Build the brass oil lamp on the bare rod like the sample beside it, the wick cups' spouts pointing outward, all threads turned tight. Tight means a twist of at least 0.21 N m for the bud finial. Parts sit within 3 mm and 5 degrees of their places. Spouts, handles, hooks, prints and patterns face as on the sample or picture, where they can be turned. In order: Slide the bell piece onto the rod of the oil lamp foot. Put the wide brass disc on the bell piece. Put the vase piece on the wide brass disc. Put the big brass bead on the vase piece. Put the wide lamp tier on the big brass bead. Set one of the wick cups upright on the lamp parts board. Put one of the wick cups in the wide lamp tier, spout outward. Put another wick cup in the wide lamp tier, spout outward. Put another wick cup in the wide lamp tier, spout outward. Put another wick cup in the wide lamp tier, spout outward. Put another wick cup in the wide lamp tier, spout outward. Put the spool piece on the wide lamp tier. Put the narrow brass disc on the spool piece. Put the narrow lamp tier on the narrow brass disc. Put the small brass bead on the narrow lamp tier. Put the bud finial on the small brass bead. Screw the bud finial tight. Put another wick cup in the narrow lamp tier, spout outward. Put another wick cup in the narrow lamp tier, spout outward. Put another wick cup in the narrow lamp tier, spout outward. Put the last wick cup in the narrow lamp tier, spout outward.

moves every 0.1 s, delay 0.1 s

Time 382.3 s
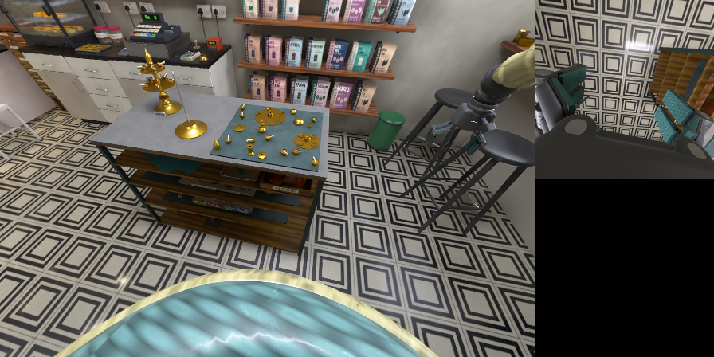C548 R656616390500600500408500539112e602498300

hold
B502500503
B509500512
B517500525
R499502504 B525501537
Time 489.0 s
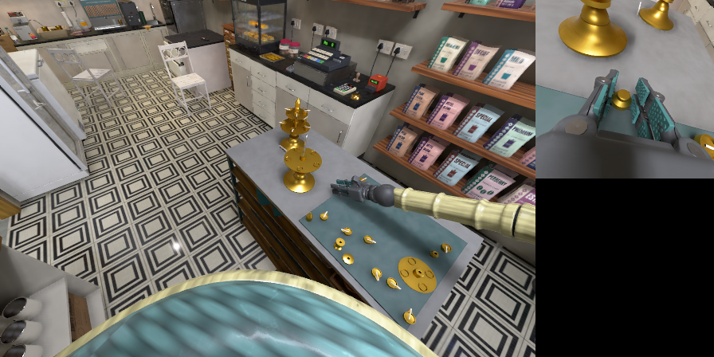C548 R580688403449556565579501562031e660587280

R500498500
hold
hold
R499491501
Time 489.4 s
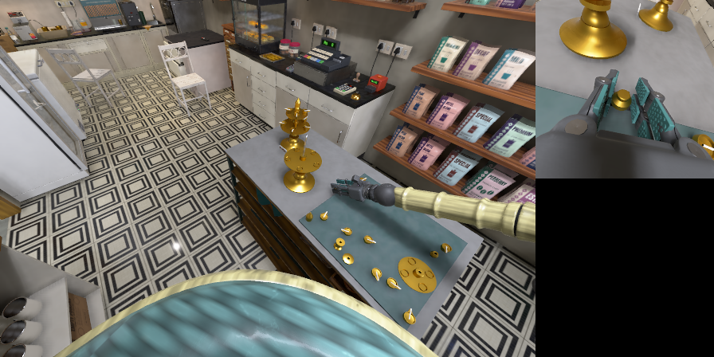C548 R580688403449556565579501562031e660586280

R499483500
R501480499499503498500
R502483498497508497500
R505488496494514497500
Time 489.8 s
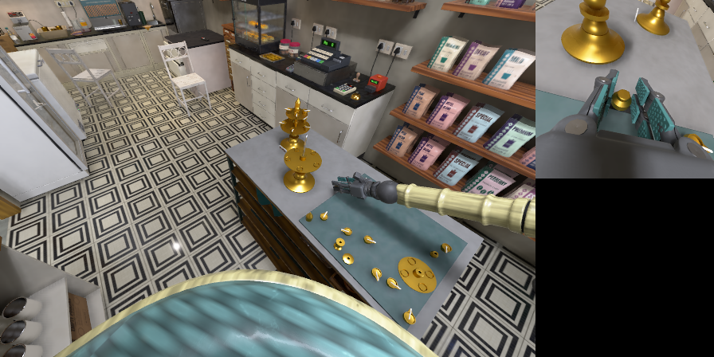C548 R580681403452557566581500559031e660577280

R507493495492519496500
R509498494490523495500
R509501493488525495500
R510503492487525496500e471458530
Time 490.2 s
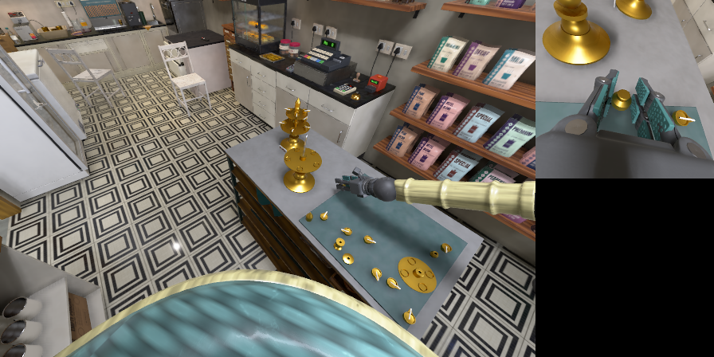C548 R584679400475567570594501533031e654561287

R510503492486524497500
R510503492484524498500
R510503491482522499500
R509503492482519500500
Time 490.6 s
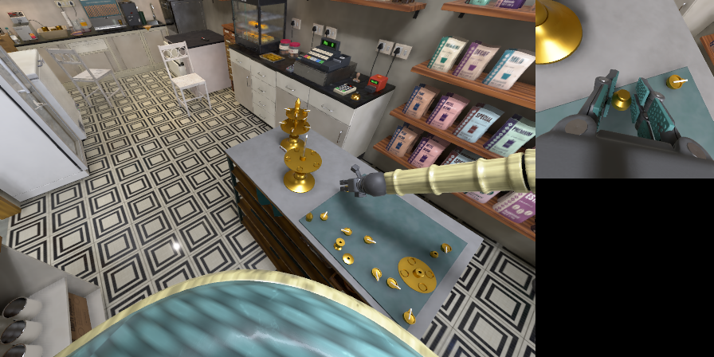C548 R589680397500582558600501498031e639544300

R507502493483516501500e455465527
R507501494484514502500e471481517
R507502494484512503500e492499506
R507502495484511505500e510516498
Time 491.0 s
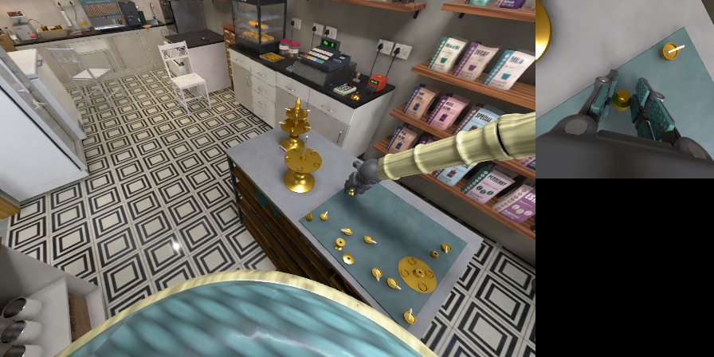C548 R593681393509593535597500475031e628535307

R507503494482510506500e519526494
R507503492479510508500e519531495
R507503491477511510500
R507502492477511511500
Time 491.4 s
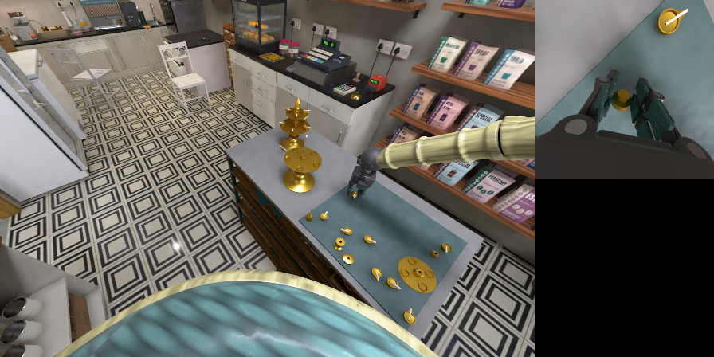C548 R596682390501600501591499458031e635547305

R506503493479509511500
R505504494483507510500
R504506495488506507500
R502508497492504504500
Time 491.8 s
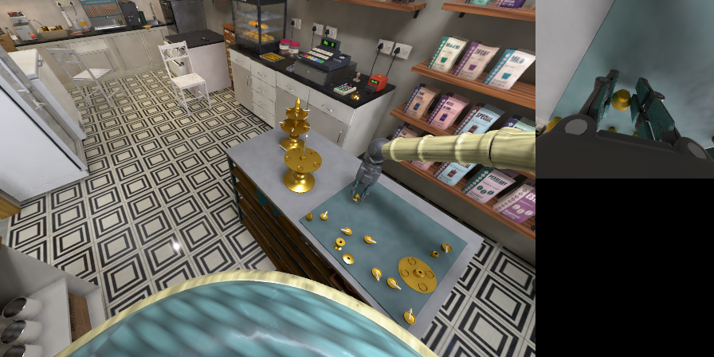C548 R598684387486596476585500448031e637559306

R501507498496502502500
hold
R500500500
hold
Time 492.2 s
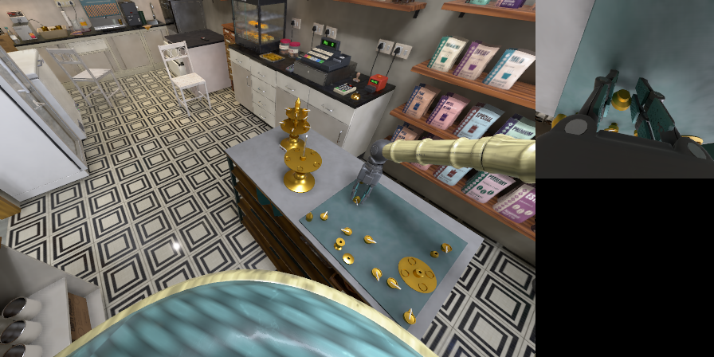C548 R599686386483595473585500447031e637562306

hold
R499501501
R500503500
R500504500
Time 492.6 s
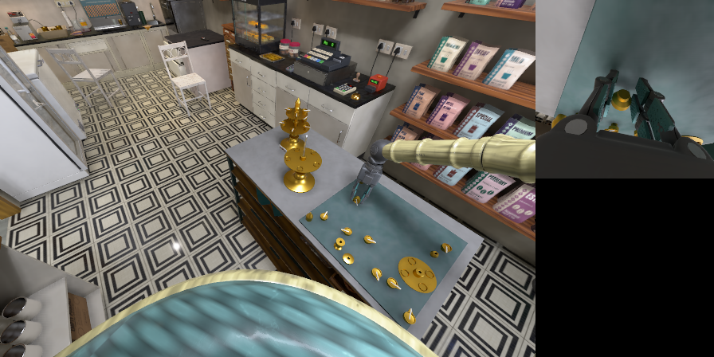C548 R599686387483595473585500447031e637562307

R500504500
R500504500
R500504500
R500503500
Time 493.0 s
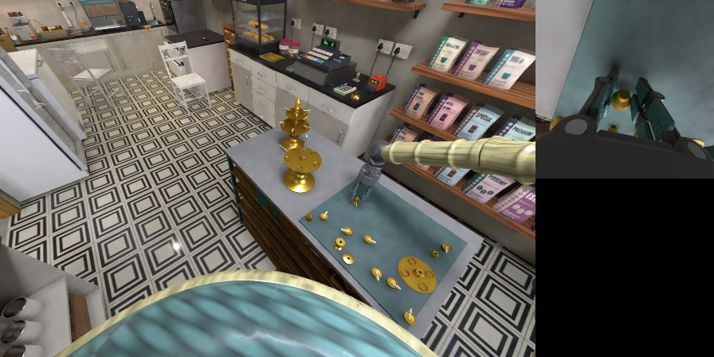C548 R599688387483595473585500447031e637564307

R500499500
R500499499
hold
hold
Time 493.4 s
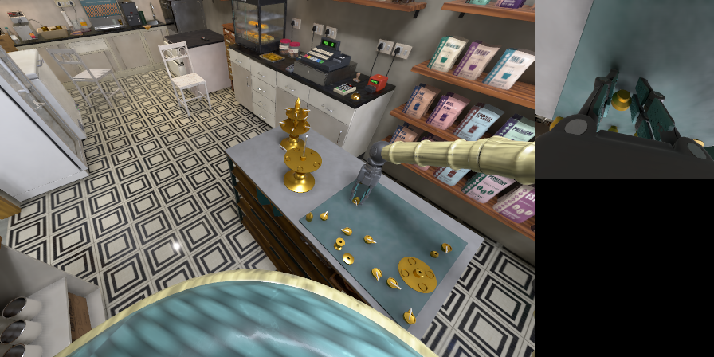C548 R599688386483595473585500447031e637563307

hold
hold
R501500502501500499500
R502500503503500498500
R502500504505500496500
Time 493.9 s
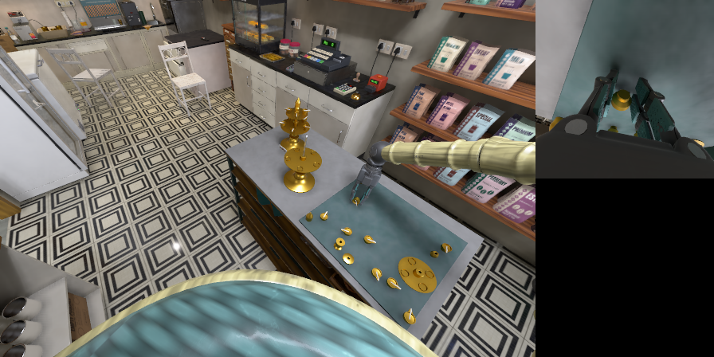C548 R599688387484595474585500447031e637563307

R503500505507500496500
R503501505507500496500
R504501505507500496500
R502501504507500496500
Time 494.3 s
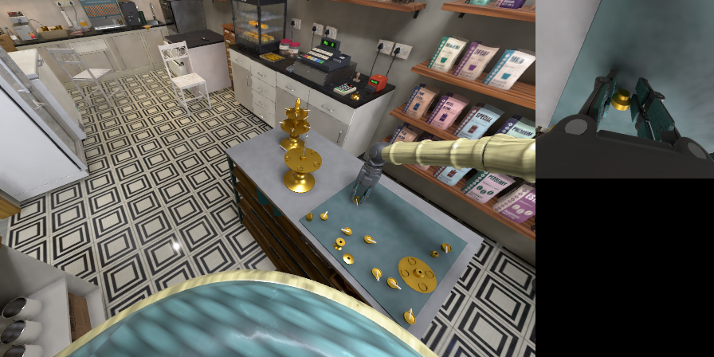C548 R601688389491598485585500447031e637559306

R502501503506500496510
R501500502504500497504
R500500501
hold
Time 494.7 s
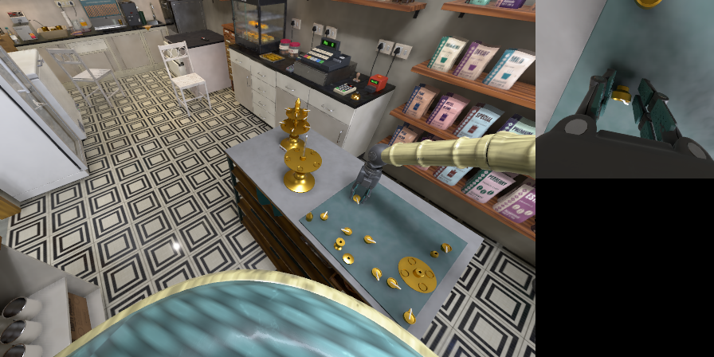C548 R601688390494599491584500446037e637556306

hold
R499499499504500498500
R499498499508500495500
R499497498512500492500
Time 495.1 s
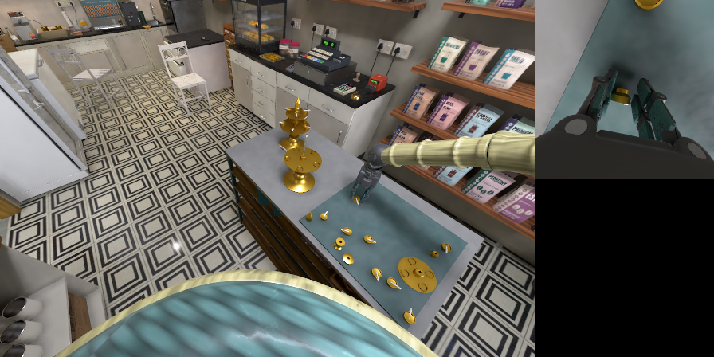C548 R601688390498600496584500446036e636553305

R499496498515500490500
R498497498517500489500
R497497498517500489500
R497497498515500490500
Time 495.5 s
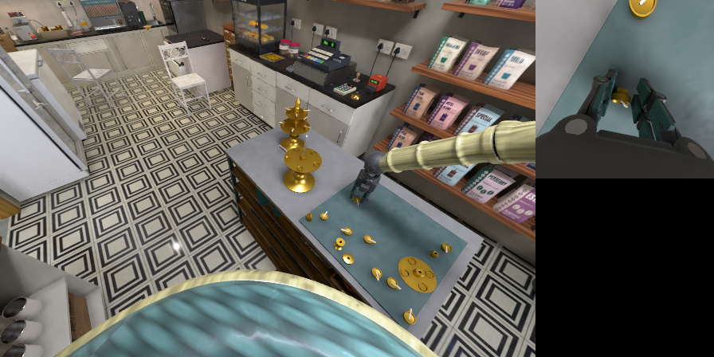C548 R601687389511598518584500446036e627538309

R498497497514500491500
R499499497514500491500
R499499497514500490500
R499499498515500490500
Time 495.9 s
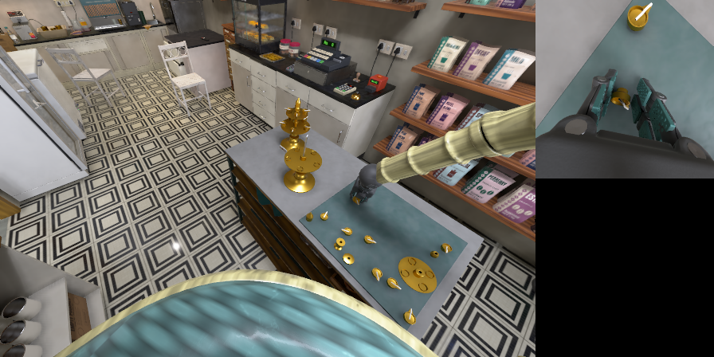C548 R601687388524589538584500446036e623535310

R498499499517500490500
R498499498517500489500
R498499498516500489500
R499500499513500492500
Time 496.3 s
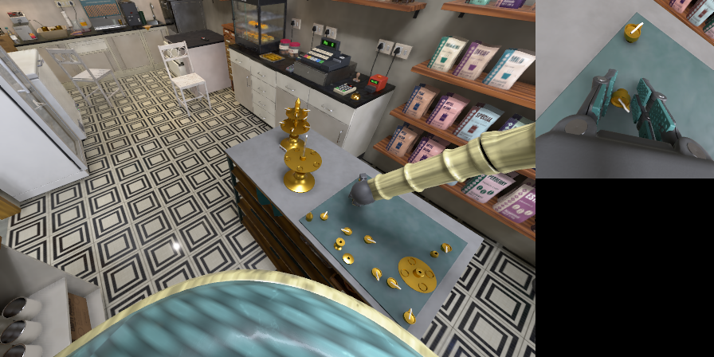C548 R599686387538571559585499447036e629544309

R499500500507500496500
hold
hold
hold
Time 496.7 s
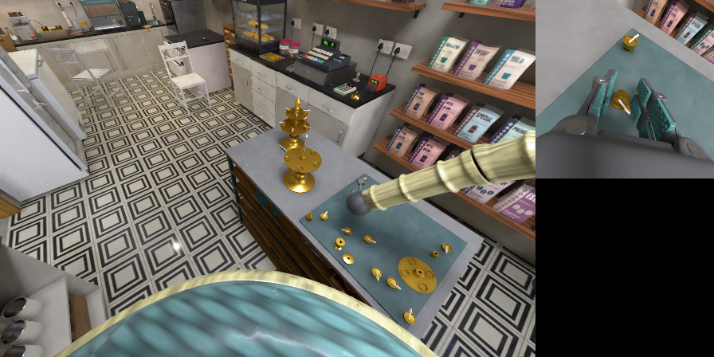C548 R599686387540566564585500447036e630547310

R499500499505504497500
R498500499509508494500
R497501498510509492500
R498500499510508492491
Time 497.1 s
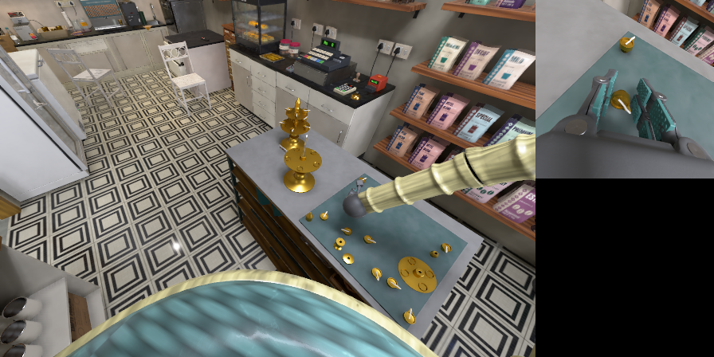C548 R599686387550556566580500439036e627553313

R498500499506505495500
hold
hold
R500500500
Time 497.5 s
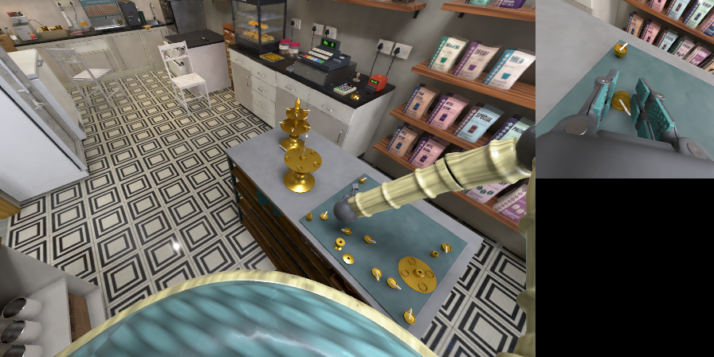C548 R598686386555550566577500436031e625556316

R500495500499500501500
R500491501497499503500e501486496
R500491503492496506500
R499494505487492510500
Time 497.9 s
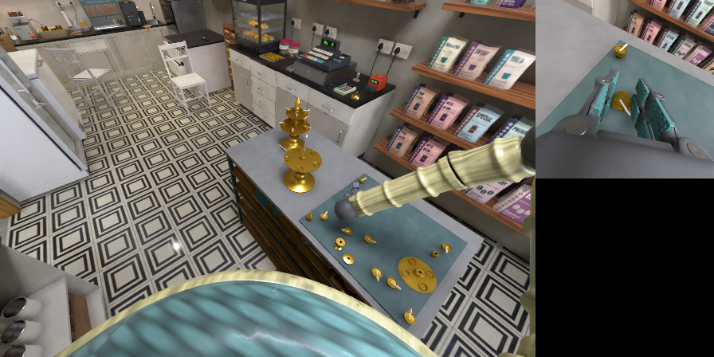C548 R598683387551556565578500438031e626551313

R498498506482490513500
R498501507479489514500
R498501508479489513500
R497501507479489512500
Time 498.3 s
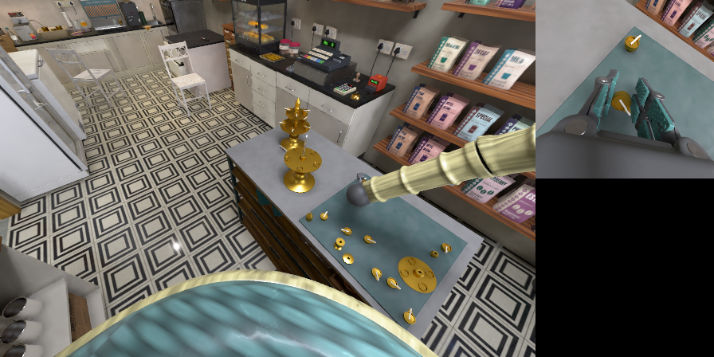C548 R598684390530581551587499451031e627539308

R498500506482491510500
R499499505485493507500e471478511
R500499505487494505500e486491506
R500500505488495505500e507507498
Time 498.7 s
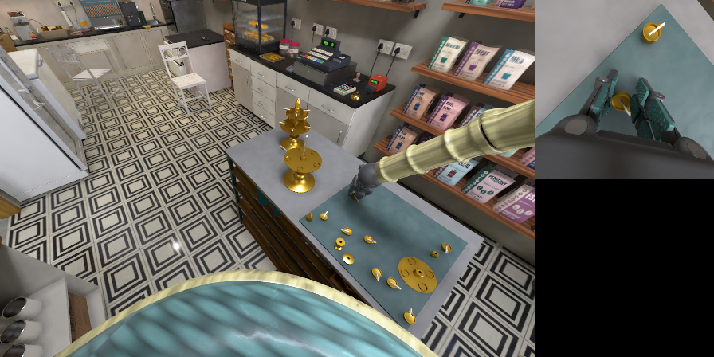C548 R598684392516592535592499461031e618530312

R499501505487494506500e526523491
R500502503485493506500e535535488
R500501503485492505500
R499502503485493505500
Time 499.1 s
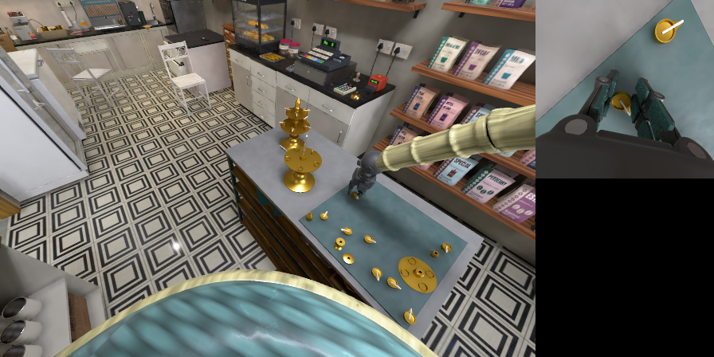C548 R597685394505599513596499471031e629542308

R498502504486493504500
R498504503489495503500
R499506502493497502500
R500505500497498501500
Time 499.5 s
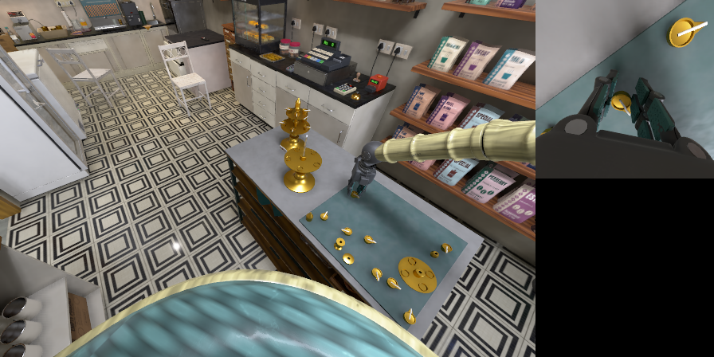C548 R597686395500600497597500478031e631552310

hold
hold
hold
hold
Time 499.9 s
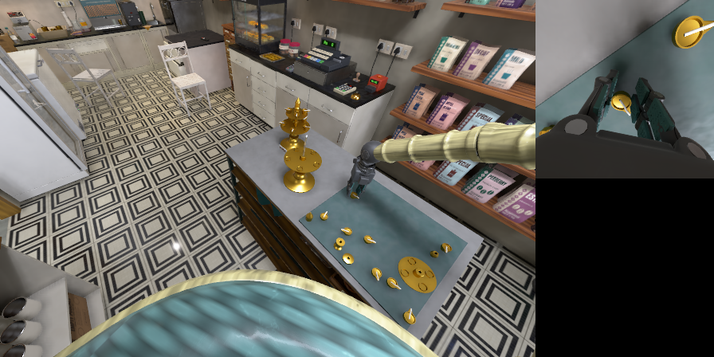C548 R597687395499600496598500479031e631553310

R500502500
R500504500
R500505500
R499505500
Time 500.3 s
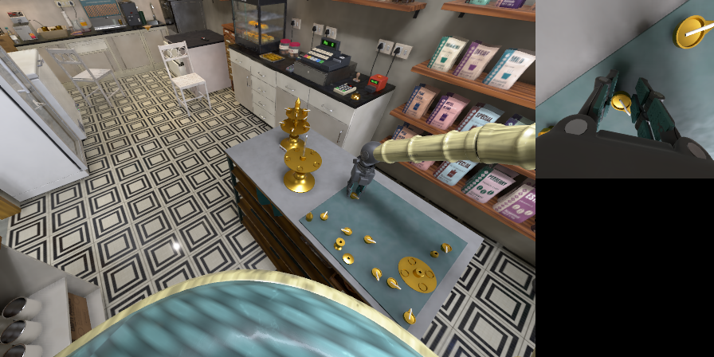C548 R597688395499600496598500479031e631554310

R499504500
hold
R500499500
hold
hold
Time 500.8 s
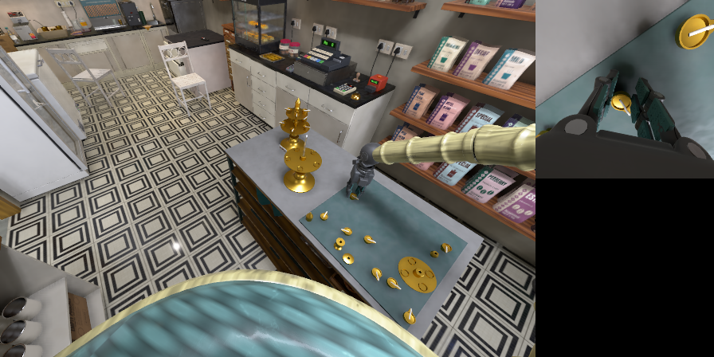C548 R597689395499600496598500479031e631554310

hold
hold
hold
R500500500499500500514
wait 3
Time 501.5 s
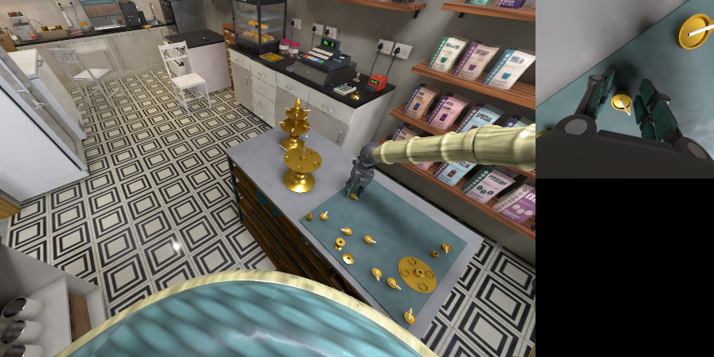C548 R597689395499600495598500479045e631554310

R499495500
R499488500
R502480498501498499500
R505476494501494499500
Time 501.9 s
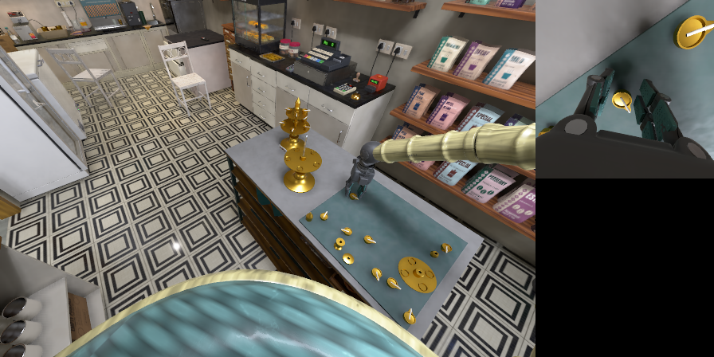C548 R597686395499600496598500479045e632551309

R511480489500488500500
R518489483499480501500
R527497475500472500500
R534499468500465500500
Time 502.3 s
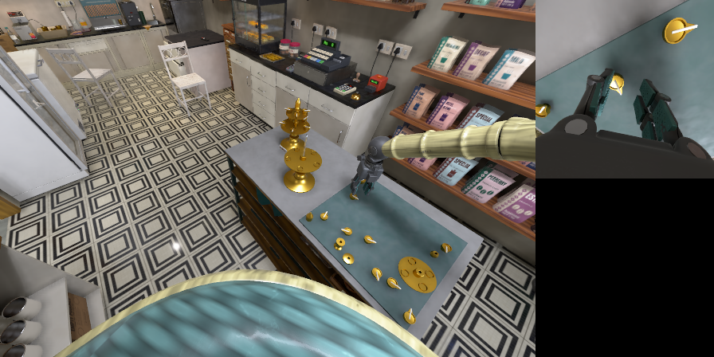C548 R603679389500600496600500502045e640547300

R538498464500460500500
R539497464500459500500
R538498464500459500500
R538499464500459501500
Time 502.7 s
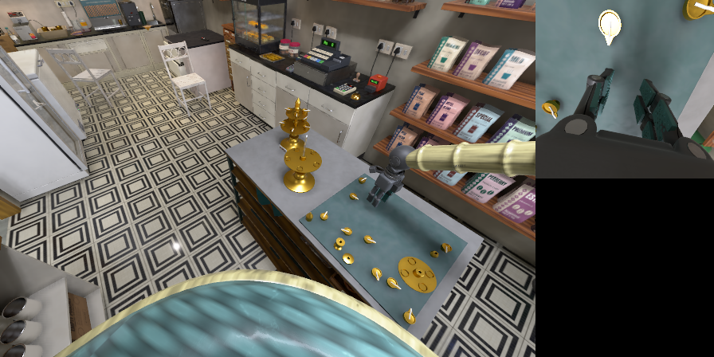C548 R619678374502600498582500558045e654548283

R539499464500459501500
R539498464500458500500
R538498464500458500500
R537498464499459500500
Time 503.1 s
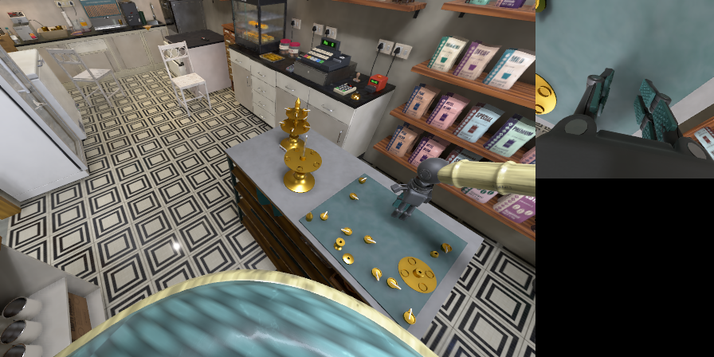C548 R638677357502600500525500597045e666550262

R538498464499459500500
R538498465500459500500
R538499464500459500500
R538501463499458500500
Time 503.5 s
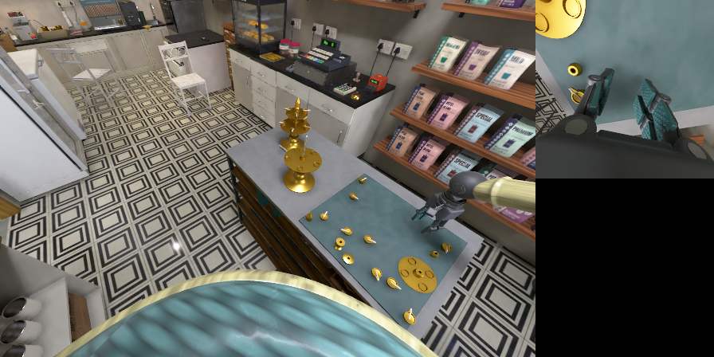C548 R653677343501600500472500596045e674553241

R534504467499462500500
R529507474499468500500
R520510482499478500500
R509512491499489500500
